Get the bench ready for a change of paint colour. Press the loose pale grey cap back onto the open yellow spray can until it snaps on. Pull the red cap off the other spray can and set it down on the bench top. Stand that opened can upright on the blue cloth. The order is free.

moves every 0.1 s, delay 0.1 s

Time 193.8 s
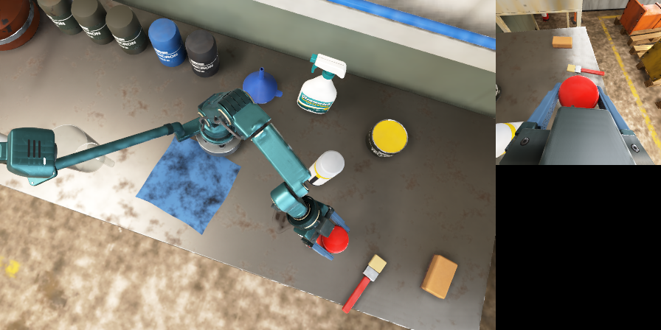C578 R553698241560571462446502416066

R468500519500479501500
R464500523500476500500
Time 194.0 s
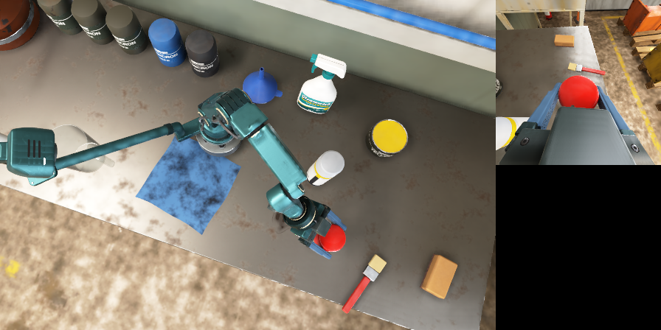C578 R550698243562571466451501413066

R463501524499475500500
R462505525499475500500
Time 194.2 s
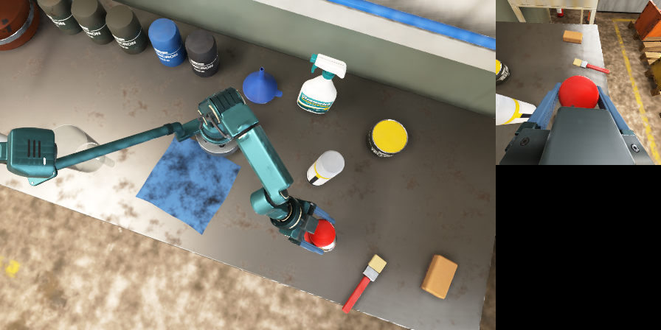C578 R544699246565571474462501407066

R464520523499477500500
R468537520500480500500
